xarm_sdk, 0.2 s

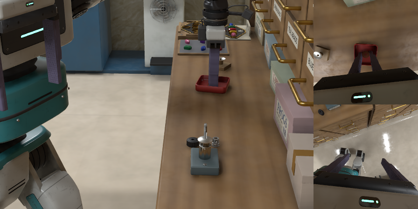R 309 -208 1063, 0 0 -100, 0 -100 0, 128. L 390 415 878, 0 0 -100, 44 -90 0, 29. Camera 923 -834 1400, -45 80 -40, 87 49 -1
right.set_servo_cartesian([309.1, -207.9, 1063.3, -179.9, -0.1, 0.0])
right.set_gripper_position(850)
left.set_servo_cartesian([390.3, 415.3, 877.6, -179.9, 0.1, 25.8])
left.set_gripper_position(191)

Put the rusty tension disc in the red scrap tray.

right.set_servo_cartesian([309.1, -207.9, 1063.3, -179.9, 0.0, 0.0])
left.set_servo_cartesian([390.1, 415.3, 877.0, -180.1, 0.0, 25.8])
left.set_gripper_position(291)
